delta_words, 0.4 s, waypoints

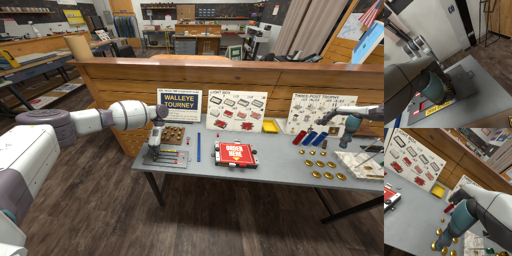R 625 396 412, 0 100 0, 12 0 99, 119, tips 21 -14 152, 30 130 154, 6 130 155. L -220 651 508, 0 100 0, 7 0 100, 8, tips 22 -38 153, 24 -77 155, 9 -55 79. Base. Head 7 42. Camera 688, 0 67 74, 100 0 0

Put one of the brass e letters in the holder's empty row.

R right 0t500500500i500500500m500500500 L right 0 tipaway 0 open 3t500503500i499497500m500499499 B500500500
